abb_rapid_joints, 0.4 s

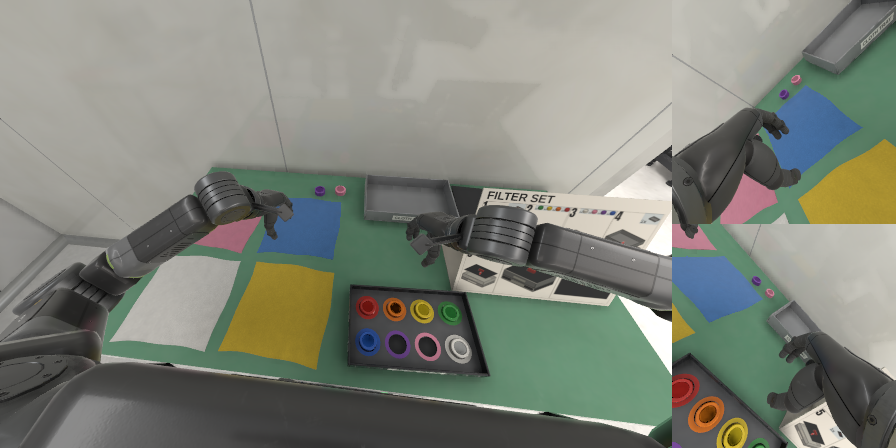R joints 66 58 -75 138 44 -78 65, 364 -156 182, -1 0 -100, 96 26 -1, 58, tips 15 10 125, 24 84 126, 7 83 126, -10 40 66, -21 39 60. L joints 35 49 -40 128 38 -86 45, 415 195 162, 0 0 -100, -98 18 0, 58, tips 15 -10 124, 24 -83 126, 6 -83 125, -10 -40 66, -21 -39 59. Torso joints 368. Base. Head 6 52. Camera 68 10 633, 61 6 -79, 10 -99 0
T_ROB_R: MoveAbsJ [65.7,58.2,-75.3,138.3,44.1,-78.2,64.7], vmax, fine, tool0;
T_ROB_R: g_MoveTo 58.0;
T_ROB_R: Set_thumb [14.9,10.5,124.7];
T_ROB_R: Set_index [24.1,83.6,125.7];
T_ROB_R: Set_middle [6.6,83.4,125.8];
T_ROB_R: Set_ring [-9.8,40.0,65.7];
T_ROB_R: Set_little [-21.3,38.9,59.6];
T_ROB_L: MoveAbsJ [35.4,49.0,-40.0,128.3,38.0,-85.8,44.9], vmax, fine, tool0;
T_ROB_L: g_MoveTo 57.9;
T_ROB_L: Set_thumb [14.8,-10.3,124.4];
T_ROB_L: Set_index [24.2,-83.2,125.6];
T_ROB_L: Set_middle [5.9,-83.1,125.3];
T_ROB_L: Set_ring [-10.3,-40.3,65.8];
T_ROB_L: Set_little [-21.4,-39.1,59.4];
Set_torso [367.9];
Set_base [0.0,0.0,0.0];
Set_head [6.0,51.9];

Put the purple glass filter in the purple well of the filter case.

T_ROB_R: MoveAbsJ [65.6,58.6,-75.3,138.4,44.1,-77.8,64.7], vmax, fine, tool0;
T_ROB_R: g_MoveTo 58.5;
T_ROB_R: Set_thumb [15.0,10.1,124.7];
T_ROB_R: Set_index [24.1,83.7,125.7];
T_ROB_R: Set_middle [6.6,83.6,125.8];
T_ROB_R: Set_ring [-9.9,39.9,65.7];
T_ROB_R: Set_little [-21.2,39.2,59.6];
T_ROB_L: MoveAbsJ [35.6,48.8,-40.2,128.5,37.8,-86.1,45.1], vmax, fine, tool0;
T_ROB_L: g_MoveTo 58.2;
T_ROB_L: Set_thumb [14.9,-9.9,124.4];
T_ROB_L: Set_index [24.2,-83.4,125.6];
T_ROB_L: Set_middle [5.9,-83.2,125.3];
T_ROB_L: Set_ring [-10.3,-40.3,65.9];
T_ROB_L: Set_little [-21.8,-39.2,58.6];
Set_base [38.6,77.6,0.0];
Set_head [6.2,51.9];
